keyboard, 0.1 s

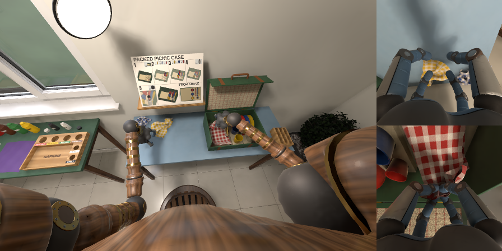R 252 840 588, -6 83 56, -77 -40 50, 8, tips 0 -15 178, 13 -1 176, -1 12 176, -7 1 173. L -312 888 444, 6 97 22, -80 18 -57, 60, tips 0 39 179, 40 0 179, 0 -40 179, -40 0 179. Base. Camera 1005, 0 84 54, 100 0 0

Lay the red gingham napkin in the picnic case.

R> a1 f5 w7 k1 x7 index 1 0 0 middle 0 1 0 ring -1 0 1
